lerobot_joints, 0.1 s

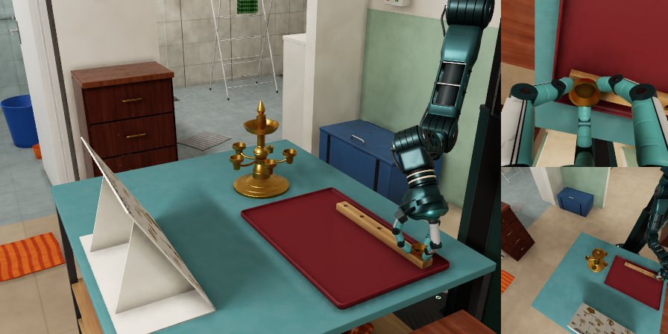R joints -51 23 88 30 -82 139, 327 402 41, -5 2 -100, 11 -99 -2, 34, tips 0 -25 152, 22 13 152, -22 13 151. Torso joints 722. Base. Camera 809 1338 677, -9 -91 -40, -99 11 -1
{"j1.pos": -50.8, "j2.pos": 22.9, "j3.pos": 87.7, "j4.pos": 30.2, "j5.pos": -81.8, "j6.pos": 139.0, "grip.pos": 23, "thumb_x.pos": 0.0, "thumb_y.pos": -24.9, "thumb_z.pos": 151.6, "index_x.pos": 22.4, "index_y.pos": 13.0, "index_z.pos": 151.6, "middle_x.pos": -22.4, "middle_y.pos": 12.9, "middle_z.pos": 151.5, "t1.pos": 722.3, "forward.pos": 0.0, "left.pos": 0.0, "turn_left.pos": 0.0}

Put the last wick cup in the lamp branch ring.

{"j1.pos": -50.8, "j2.pos": 22.9, "j3.pos": 87.7, "j4.pos": 30.2, "j5.pos": -81.8, "j6.pos": 139.0, "grip.pos": 13, "thumb_x.pos": 0.0, "thumb_y.pos": -0.9, "thumb_z.pos": 139.4, "index_x.pos": -7.7, "index_y.pos": -4.5, "index_z.pos": 132.5, "middle_x.pos": 7.5, "middle_y.pos": -4.4, "middle_z.pos": 132.6, "t1.pos": 722.4, "forward.pos": 0.0, "left.pos": 0.0, "turn_left.pos": 0.0}
